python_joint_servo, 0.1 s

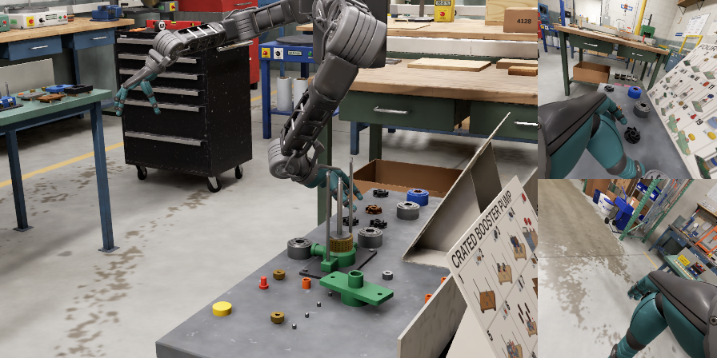R joints 67 44 -79 99 -138 67 -119, 612 -174 208, 0 0 -100, 100 0 0, 96, tips 15 -12 123, 21 106 124, 4 106 125, -13 107 122. L joints -15 91 -49 120 105 -70 -80, 22 376 83, -67 23 -71, 33 94 0, 47, tips 15 -5 124, 15 -89 125, 6 -43 74, -10 -40 66. Torso joints 387. Base. Camera 277 2028 663, -3 -95 -30, -100 4 -2
right.servo_j([1.175, 0.774, -1.383, 1.729, -2.417, 1.164, -2.077])
right.gripper.move(0.096)
right.move_thumb(0.015, -0.012, 0.123)
right.move_index(0.021, 0.106, 0.124)
right.move_middle(0.004, 0.106, 0.125)
right.move_ring(-0.013, 0.107, 0.122)
left.servo_j([-0.255, 1.584, -0.853, 2.101, 1.840, -1.216, -1.391])
left.gripper.move(0.047)
left.move_thumb(0.015, -0.005, 0.124)
left.move_index(0.015, -0.089, 0.125)
left.move_middle(0.006, -0.043, 0.074)
left.move_ring(-0.010, -0.040, 0.066)
torso.move(0.387)
base.move(0.000, 0.000, 0.000)

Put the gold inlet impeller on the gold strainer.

left.servo_j([-0.279, 1.497, -0.880, 2.145, 1.780, -1.162, -1.239])
left.gripper.move(0.046)
left.move_middle(0.006, -0.044, 0.074)
left.move_ring(-0.010, -0.041, 0.065)
